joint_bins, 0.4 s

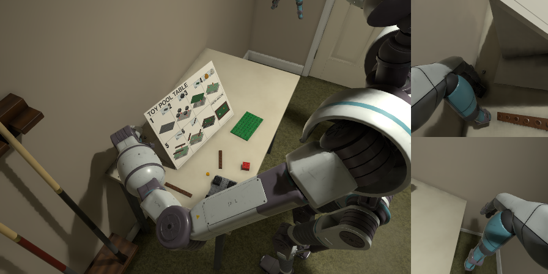R joints 16 73 12 109 68 -72 15, 604 -573 1112, 0 0 -100, 100 0 0, 119, tips 21 -14 152, 30 130 154, 6 130 155. L joints 53 41 -47 74 67 -47 -35, 790 300 764, 11 10 -99, -68 73 0, 82, tips 22 -6 153, 29 -108 154, 6 -109 154. Torso joints 532. Camera 47 690 1866, 39 -46 -80, -77 -64 0

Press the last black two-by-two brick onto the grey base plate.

128 128 128 128 128 128 128 255 128 128 128 128 128 128 128 128 128 128 128 129 126 137 124 124 111 128 118 128 128 135 128 128 139 128 128
